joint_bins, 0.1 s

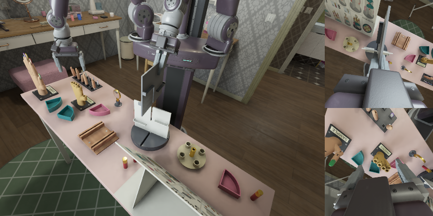R joints 56 28 22 108 0 22 97, 260 -481 202, 0 0 -100, -46 89 0, 94. L joints -44 10 6 135 -71 16 100, 356 -21 332, 46 -9 -88, -19 -98 0, 9. Torso joints 787. Base. Camera 871 96 618, -74 -12 -66, -24 97 9

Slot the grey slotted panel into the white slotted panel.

128 128 128 128 128 128 128 255 128 128 131 126 123 128 133 1 128 128 128 128
